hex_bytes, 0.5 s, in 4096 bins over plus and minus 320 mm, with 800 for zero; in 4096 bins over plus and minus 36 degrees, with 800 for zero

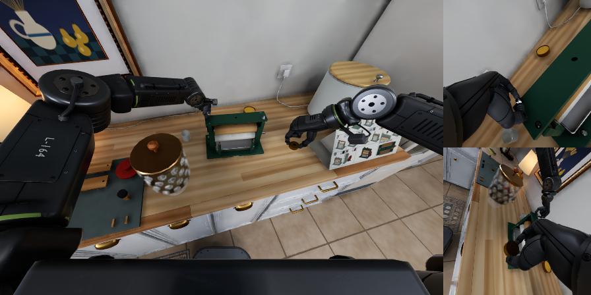R 231 367 301, 0 100 0, -92 0 40, 13, tips 13 20 104, 13 54 105, 6 38 53, -9 36 47, -18 35 43. L -62 457 545, 10 99 -5, -14 -3 -99, 5, tips 15 -25 91, 16 -47 92, 5 -37 55, -9 -35 49, -18 -34 45. Base. Head 0 52. Camera 659, 0 79 61, 100 0 0

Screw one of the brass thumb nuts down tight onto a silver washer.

74687B830809820800FED8038088068008008008008008008008008008008008008008027FF800800800EFE7FF81D8097FD7E080E800800800800800800800800800800800800800800
